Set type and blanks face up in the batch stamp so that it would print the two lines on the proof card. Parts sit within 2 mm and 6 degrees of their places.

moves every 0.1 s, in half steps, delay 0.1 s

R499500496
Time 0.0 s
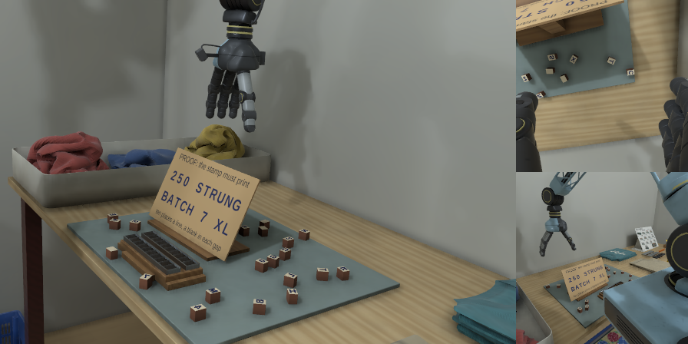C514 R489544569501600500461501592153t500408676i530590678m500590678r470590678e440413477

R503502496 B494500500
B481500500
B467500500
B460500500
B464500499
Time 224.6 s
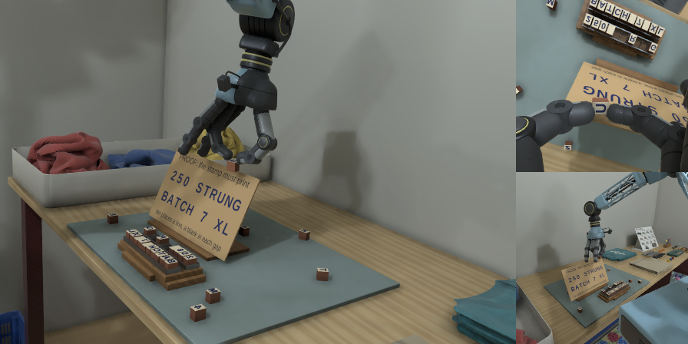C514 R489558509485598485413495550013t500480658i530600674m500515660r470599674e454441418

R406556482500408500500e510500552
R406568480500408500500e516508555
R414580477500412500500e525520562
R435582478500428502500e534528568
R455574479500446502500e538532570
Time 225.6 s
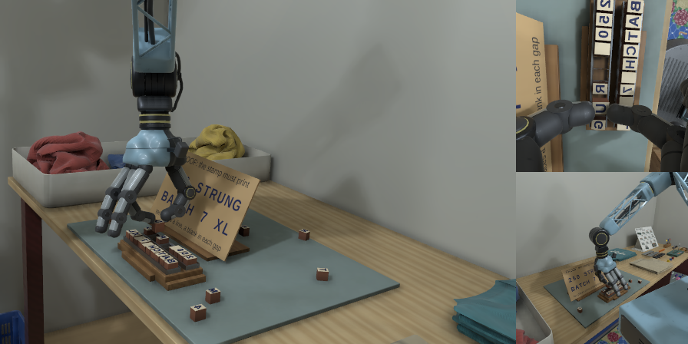C514 R457588501510598480420495440013t500480658i530600674m500515660r470599674e458447416

R504506499
hold
hold
hold
R505504497500500502500
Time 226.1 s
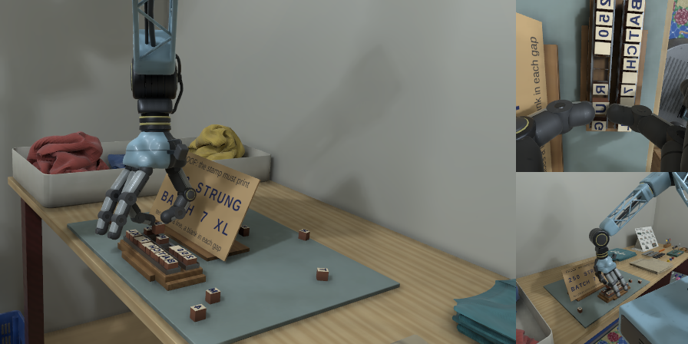C514 R457589501509598480420495440013t500480658i530600674m500515660r470599674e459448417

R505506497497500506500
R504508499
R502510498
R502510498
R502510498
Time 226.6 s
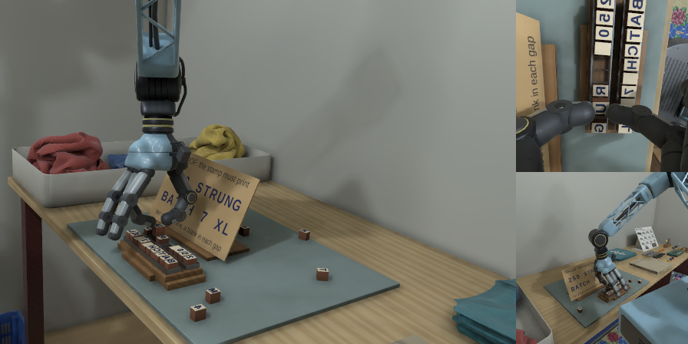C514 R458590501507597479420493440013t500480658i530600674m500515660r470599674e460449417

R502508498
hold
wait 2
R504504499
hold
R502506498
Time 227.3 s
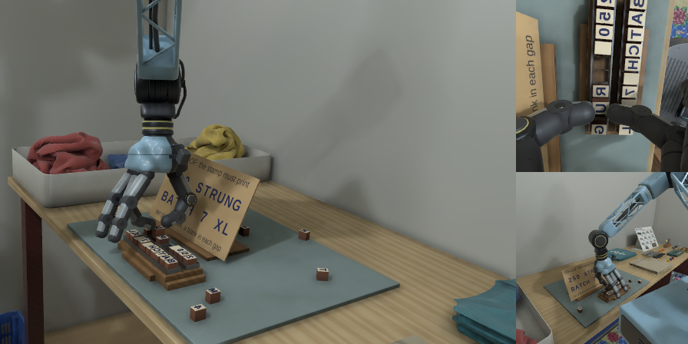C514 R458591501507597479420493440013t500480658i530600674m500515660r470599674e460450418

R503508496
R503510496
R502512498
R502512498
R504514499
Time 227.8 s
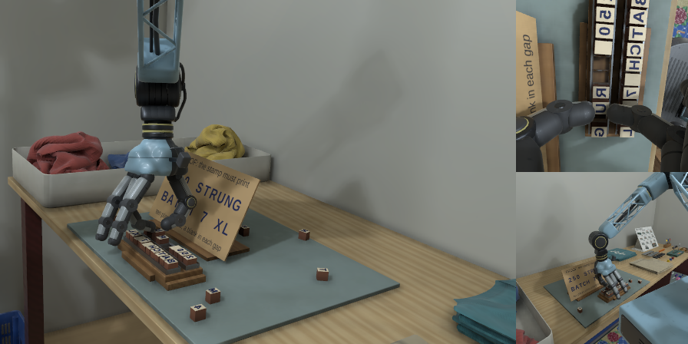C514 R458592501507597479420493440013t500480658i530600674m500515660r470599674e461451418

Re520518568
R502506498
hold
hold
Rt500502500m500497499
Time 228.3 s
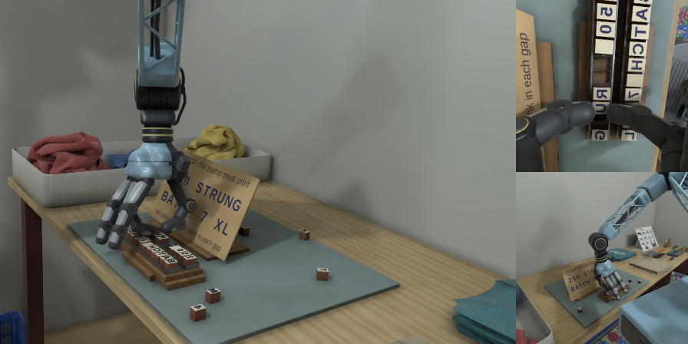C514 R458594501507597479420493440013t500480658i530600674m500516660r470599674e462452419

R503500496t500500501m500499500
R503498496t500499500m500501500
R504492499t500500499m500501500
R505472505t500499499
R510450514498502502500t500497500i500511493m500504500r500511494e499478563
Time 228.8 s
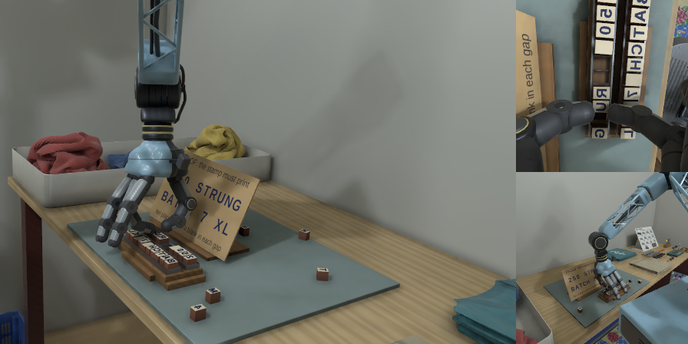C514 R458593501507597479420493440013t500479658i530600674m500516660r470599674e461452418

R518422527498508500500t500495500i500516490m500506500r500518489e490468565
R531404539498516500500t500497500i500516489r500519488e487460573
R543398551496538499500i500514490r500513490e490462592
R558404561494560499500i500509492r500508493e499474611
R574422570492576499500i500506495r500505496e511494629
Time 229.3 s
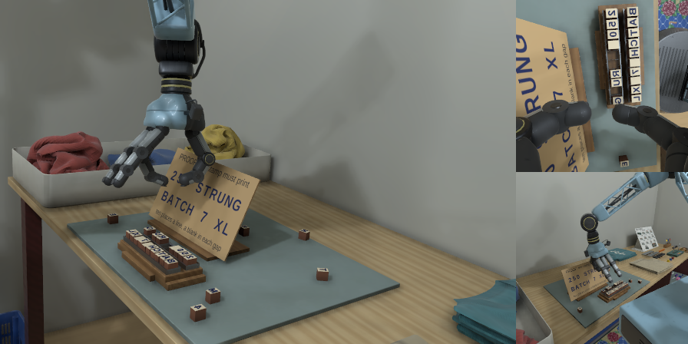C514 R465569511503597476410493458023t500476658i530620661m500522660r470620661e455442420

R586438576492584499500i500503497r500504497e521512641
R594462575492586501500i500502498e531534646
R596482571490582500500e537552645
R598518561491576503500r500501499
R597548551493570503500
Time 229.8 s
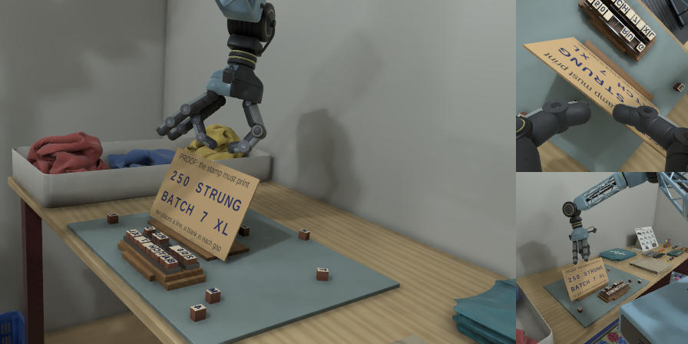C514 R487556530483595473405492531023t500476658i530624657m500522660r470623659e460445439

R592570544494556501500
R579578542496540499500
R543594525498520498500e526586595
R508610499500506498500
R487602482
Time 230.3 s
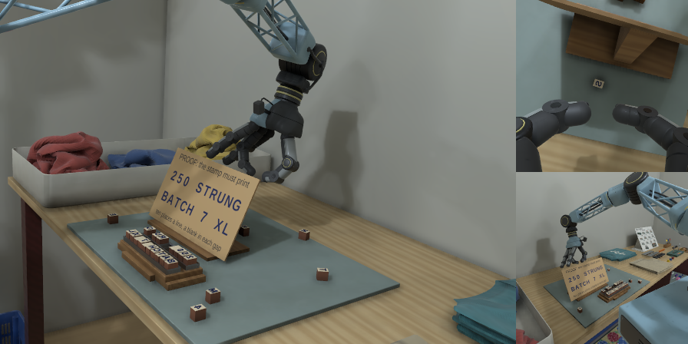C514 R504576540471593478424492565023t500476658i530624657m500522660r470623659e470467455

R477578476
R477554476
R483540479
R492524489
R499510496
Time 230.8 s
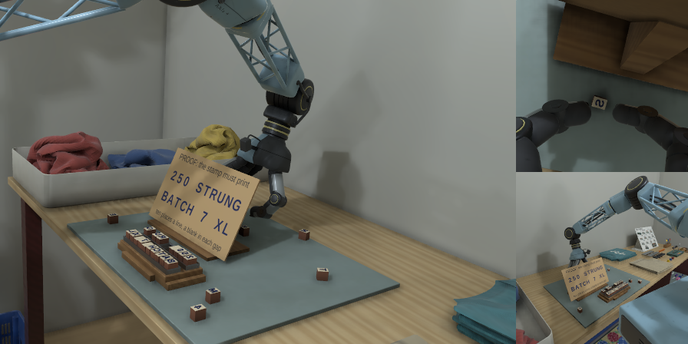C514 R499592535472594478424493565023t500476658i530624657m500522660r470623659e473473453

hold
hold
R502514498
R502526498
R502532500
R502528500e502528555
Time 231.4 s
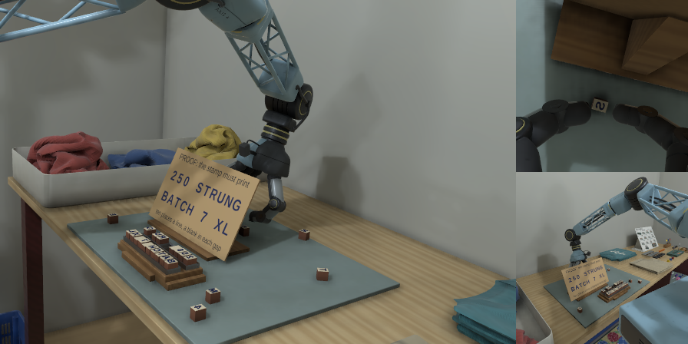C514 R499595535473594478424493565023t500476658i530624657m500522660r470623659e473475453

R502522498
R503516496
R502508498
R502506498
Rt500502500m500498500
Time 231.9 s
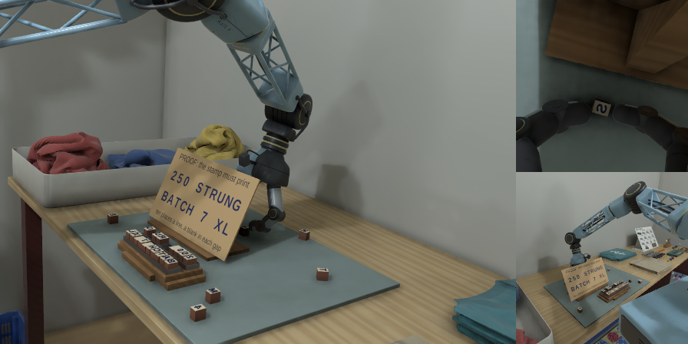C514 R500600536473594478424493565023t500476658i530624657m500522660r470623659e474478454

Rt500505500m500495500
R500502498m500495500
Rt500504500m500495500
Rt500503500m500495500
Rt500500499i500499501m500497498r500501499
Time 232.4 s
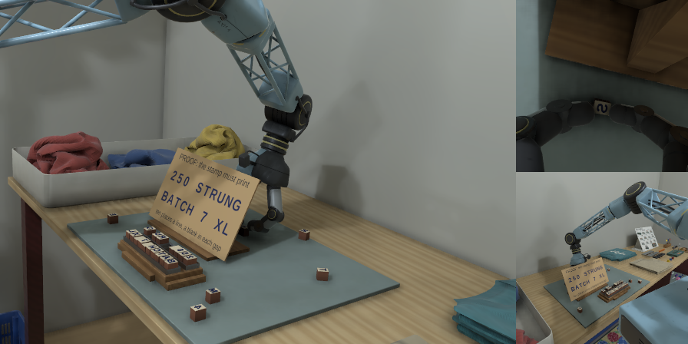C514 R500600535473594478424493565015t500480658i530624657m500517661r470623659e474478454

Rt500501499i500496504m500496497r500497502
Ri500494505r500494505
Rt500503499i500492506m500496499r500494505
Ri500492506r500497502
Ri500492506r500499501
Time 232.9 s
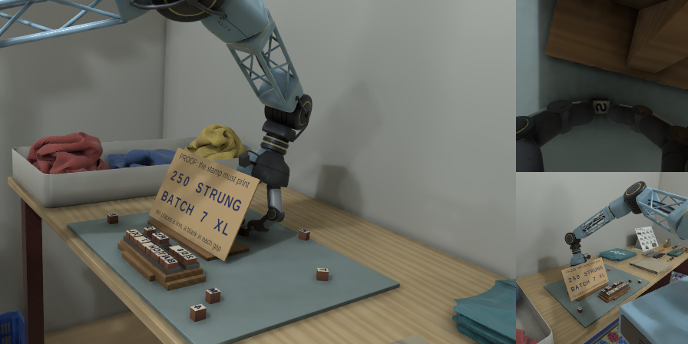C514 R500600535473594478424493565013t500480658i530618662m500516660r470615665e474478454

R502502498t500502499i500493505
R502496498i500493505
R502488498i500493504r500501499
R512470498
R525450498
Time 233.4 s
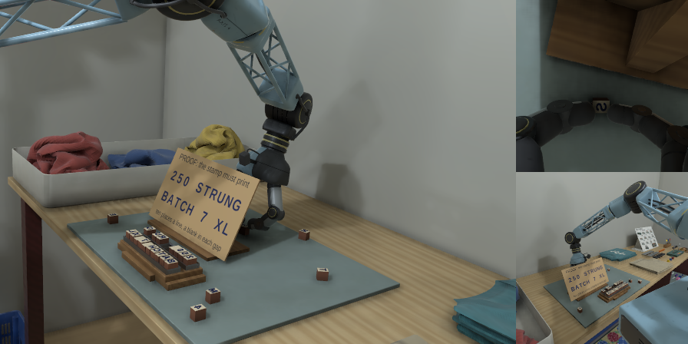C514 R500598536473594478424493565013t500480658i530608669m500516660r470613667e474477453

R530420501
R526394500e479458547
R517376492e474446537
R503376478500496502500e472438528
R483390453498478502500e465428515
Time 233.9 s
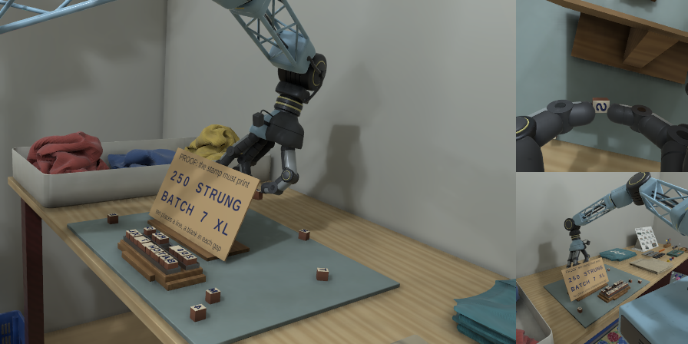C514 R505578536473594479424493565013t500480658i530605671m500516660r470609669e470466451

R466412430498454500500e460422500
R449446407498434500500e458424484
R439476394498420500500e457430473
R434504389498414500500e460440470
R431524393498412500500e462450472
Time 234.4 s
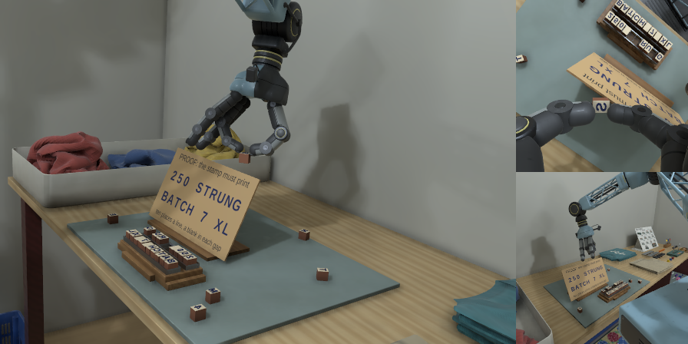C514 R495555516487594468403494524013t500480658i530605671m500516660r470609669e459445434

R427548404498414500500e471464479
R426568416500418500500e483480491
R429588437500432500500e504500515
R436600458500450502500e528524543
R447598478500474502500e542538567
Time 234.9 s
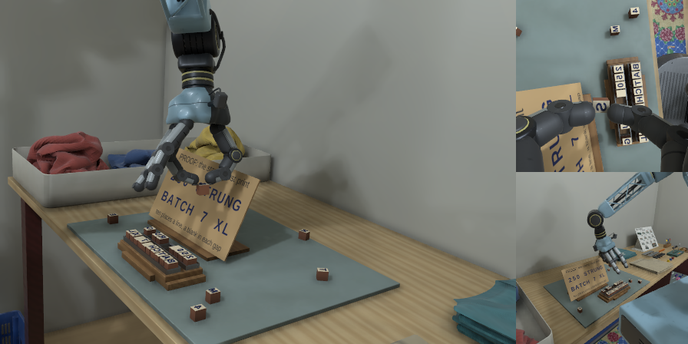C514 R476568493514593467413496450013t500480658i530605671m500516660r470609670e450436415

R459582488e547540578
R471560494e543536579
R484540498
R492524499
R500514498
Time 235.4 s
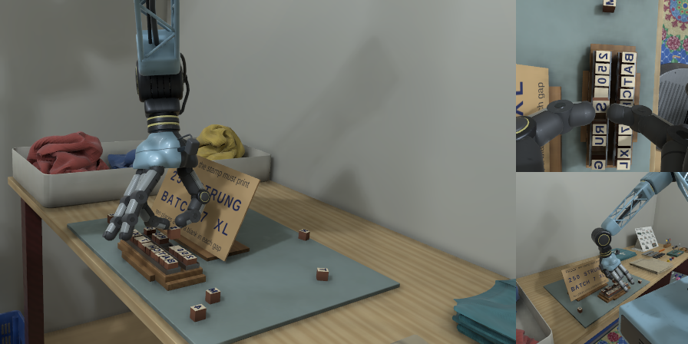C514 R466587490517593469420495441013t500480658i530605671m500516660r470609670e457445418

hold
R505506497
R502504498
hold
hold
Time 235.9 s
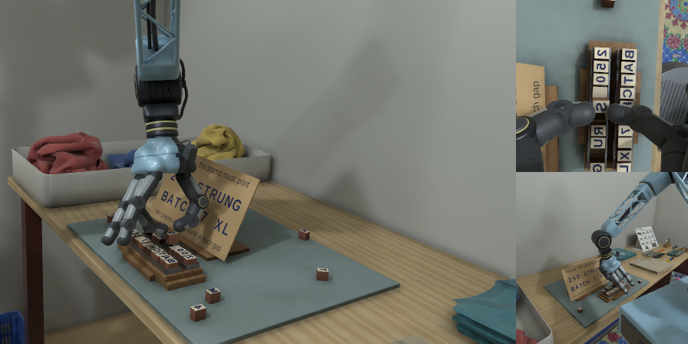C514 R465589490517593469420495441013t500480658i530605671m500516660r470609670e458446419

hold
R502500498493500495500
R502500500483500491500
R501500506479500489500
R501502504479502489500e521516629
hold
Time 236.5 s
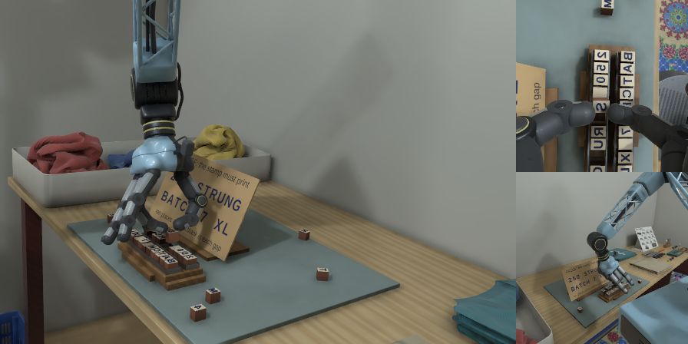C514 R465588490522589460419494441013t500480658i530605671m500516660r470609670e459445428

R500506498494500497500
hold
R502506498
hold
hold
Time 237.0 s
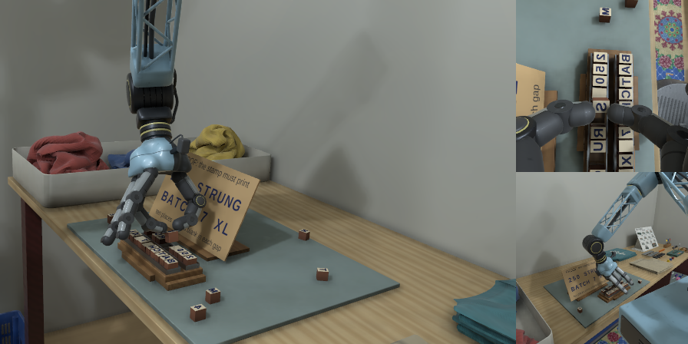C514 R465588491525586455419493442013t500480658i530605671m500516660r470609670e460446433

hold
hold
R504506499
R504508499
R504508499
R502508498
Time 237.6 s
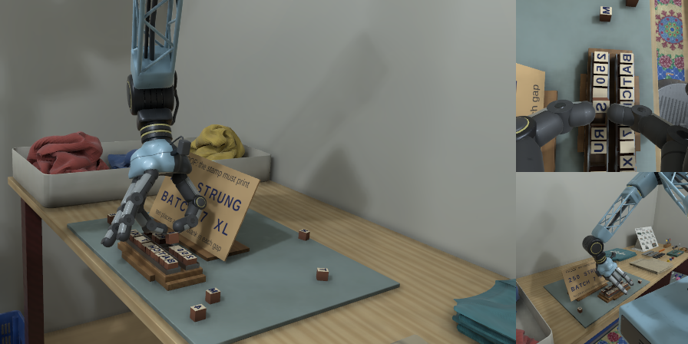C514 R465589491525586455419493442013t500480658i530605671m500516660r470609670e460447434

R502508498
R503510496
hold
hold
hold
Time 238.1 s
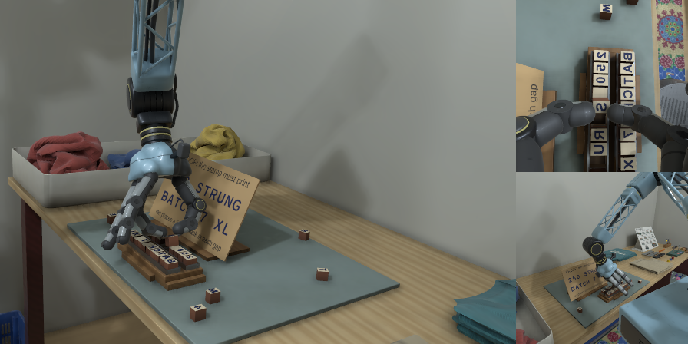C514 R465590491525586455419493442013t500480658i530605671m500516660r470609670e461447434

hold
R504504499
R504506499500502500500
R502508498
R498500498500500500500
R503498496
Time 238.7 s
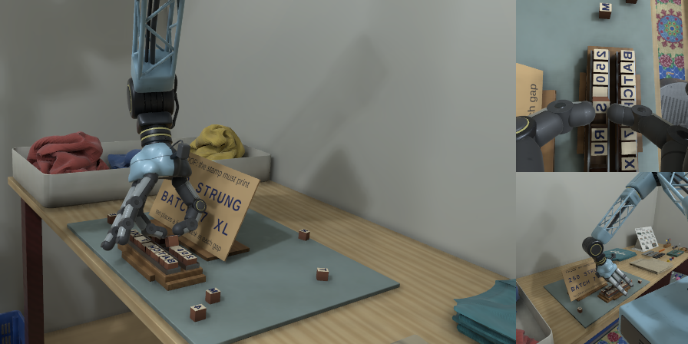C514 R465591491525586455418493443013t500480658i530605671m500516660r470609670e461448435

hold
hold
hold
hold
R504498499
R504492499
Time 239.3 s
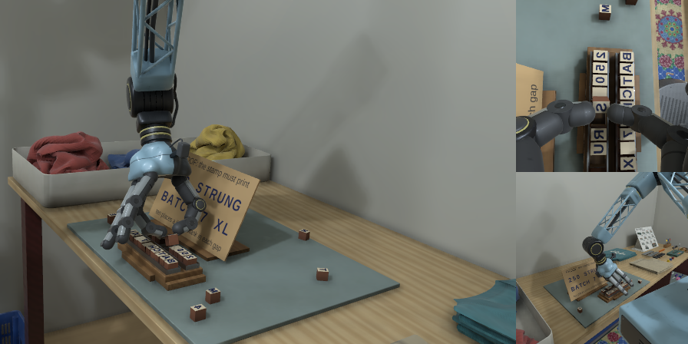C514 R465590491525586455419493442013t500480658i530605671m500516660r470609670e461447435

R504490499
R503492496
R503496496
hold
R504502499
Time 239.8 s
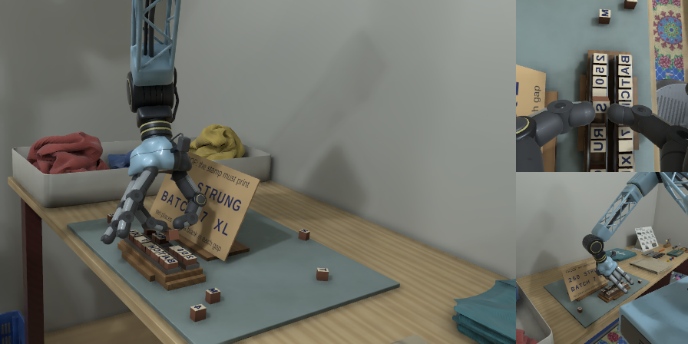C514 R465588490525586455419493442013t500480658i530605671m500516660r470609670e459445434

hold
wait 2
R502504498
R503506496
R503508496
R503512496
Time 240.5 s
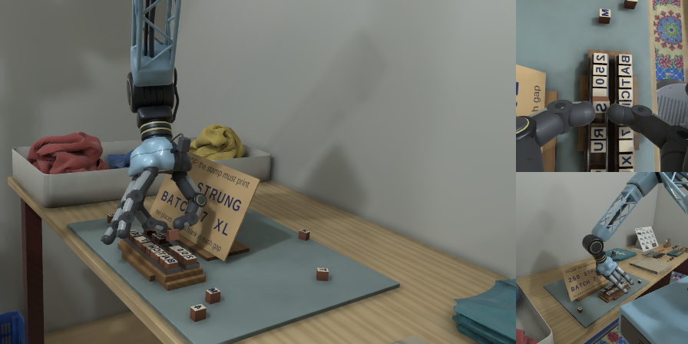C514 R465588490525586455419493442013t500480658i530605671m500516660r470609670e459445434

R502514498
R504514499
R504510499
hold
hold
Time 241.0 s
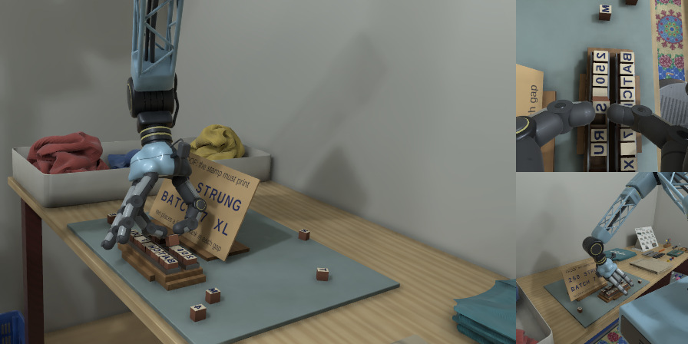C514 R465590490525586455418493442013t500480658i530605671m500516660r470609670e460447435

hold
R502504498
hold
R503508496
R505510497
R504512499
R501498496
hold
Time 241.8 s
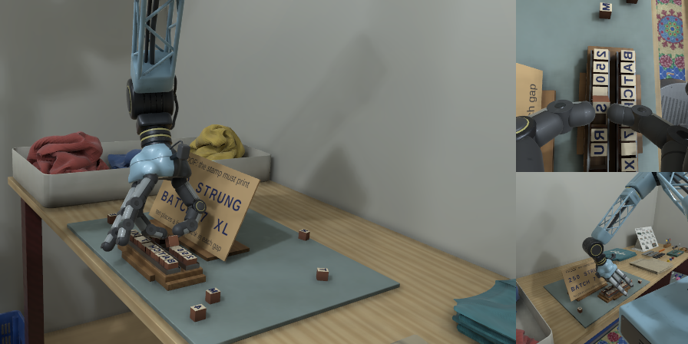C514 R465591491525586455419493442013t500480658i530605671m500516660r470609670e461448436

R503500496
hold
hold
hold
R506494499
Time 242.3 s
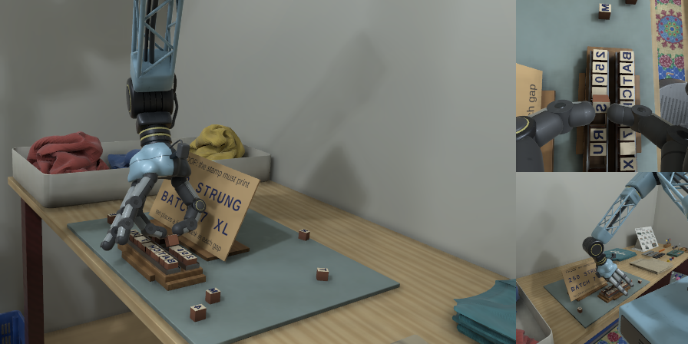C514 R465591490525586455419493442013t500480658i530605671m500516660r470609670e460447435

R504486501
R493476509502504500500
R477472521502508502500
R453478545503518505500e505508586
R431486569507532505500e513522599
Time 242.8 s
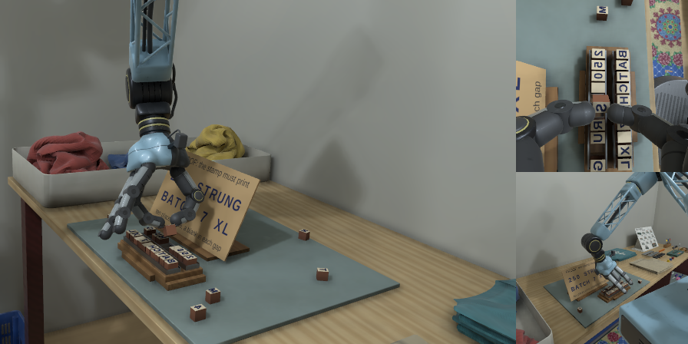C514 R463586493523586455417493445013t500480658i530605671m500516660r470609670e458443436

R421496579511542508500e516530606
R419504581515548508500e518536606
R417516579515548506500e520544608
R424528576513544506500e520550610
R441544556511532506500e518554608
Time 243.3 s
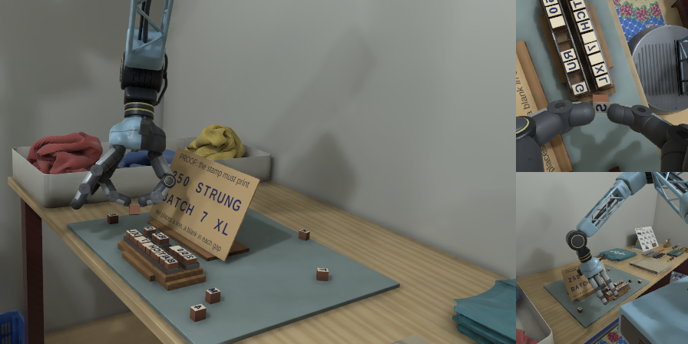C514 R444584511506591458404494473013t500480658i530605671m500516660r470609670e460447446

R462552535508522503500e519556600
R483548516
R495536505
R500520500
hold
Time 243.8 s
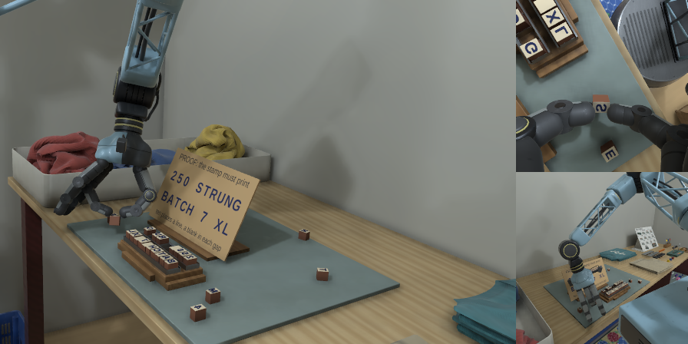C514 R431596523495593463400493494013t500480658i530605671m500516660r470609670e465455456

R504502499502500500500
hold
hold
R503506496
R503510496
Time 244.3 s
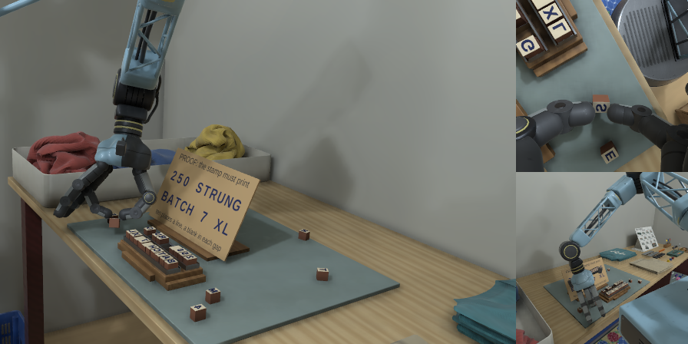C514 R431596523495593464400493494013t500480658i530605671m500516660r470609670e465456455

R504512499
R504512499
R502512498
hold
R502506498
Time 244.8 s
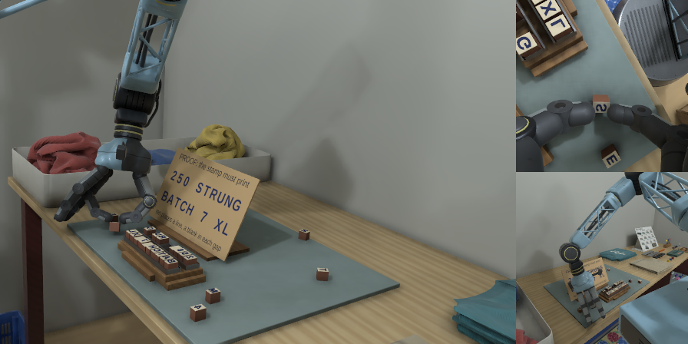C514 R431599523495593464400493494013t500480658i530605671m500516660r470609670e465457457

hold
hold
hold
R503500496t500501499m500498499r500502499
R503498496t500499500m500499500r500501500
R504496499m500501500
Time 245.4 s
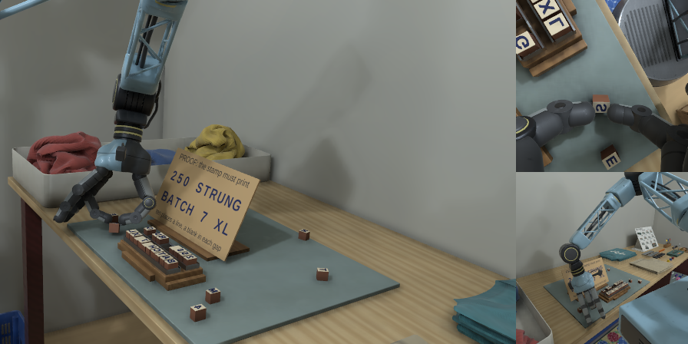C514 R431599523495593464400493494013t500480658i530605671m500516660r470610669e465457457

R504494499502500500500
R503486496508500499500t500499500i500505497m500503500r500503498
R503478496514500498500t500497500i500511493m500505500r500508494e493490521
R505472495525500496500t500498500i500513492m500504500r500507495
R503472494533500495500i500511492r500506495
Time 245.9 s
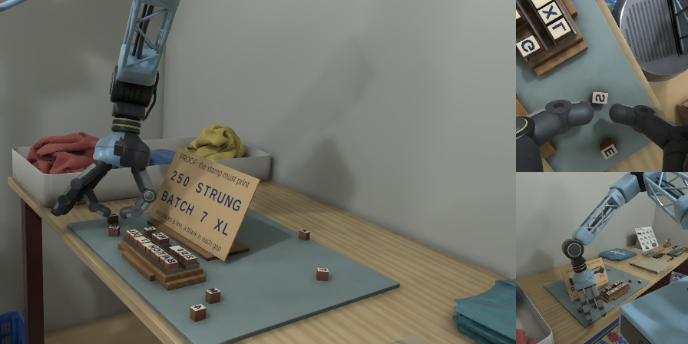C514 R431595523497596472400494493018t500478658i530612667m500519660r470613667e464454452

R501476494531498497500i500509493r500505496
R503484496525498498500i500507495r500505496
R506496501518500499500i500505496r500506495
R504506501516500498500
R504514499512500498500r500505496
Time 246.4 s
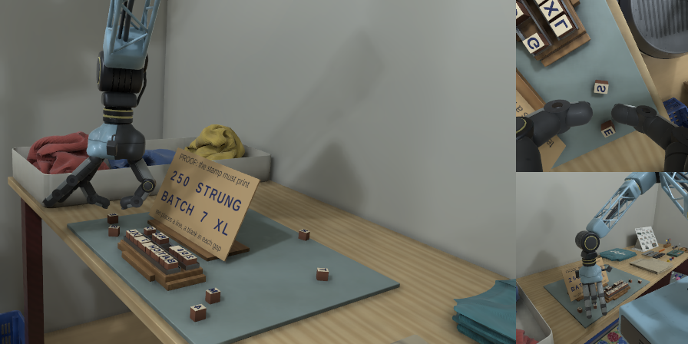C514 R431590524500600494400500492020t500477658i530624658m500521661r470618663e459445436

R503516496508500499500i500502498
Rr500505496
Rr500504497
R504502499
hold
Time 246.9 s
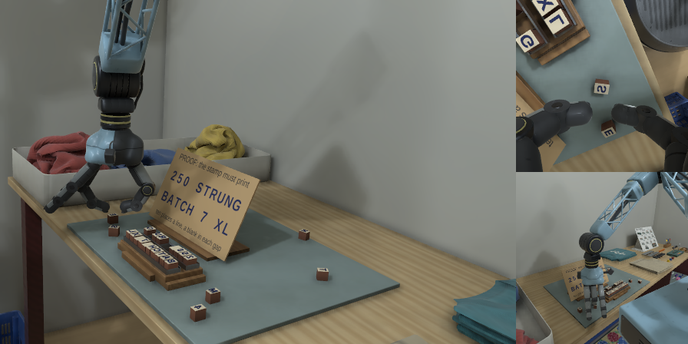C514 R431592524501600499400501492021t500477658i530623659m500521661r470623658e459445434

hold
hold
hold
R507502497
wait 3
R503490490502504500500e506506557
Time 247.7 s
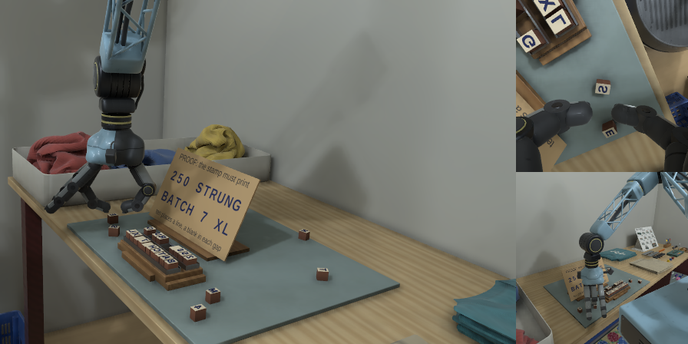C514 R432592524501600499400501492021t500477658i530623659m500521661r470625657e460446434

R502482484502508500500
R503498480500510500500
R504518486500508500500
R505520493
hold
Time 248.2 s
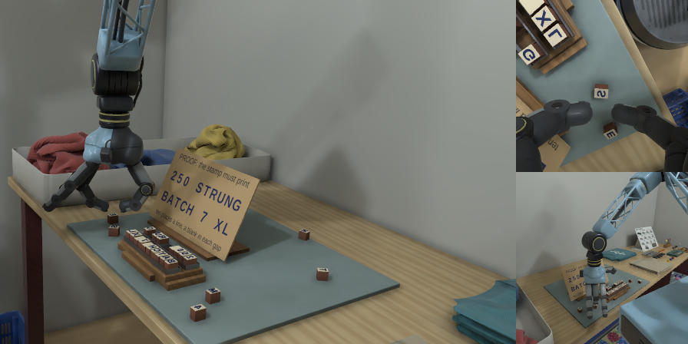C514 R431592521501600499400501498021t500477658i530623659m500521661r470625657e459444431

hold
hold
R505514497
R503526496
R502532498
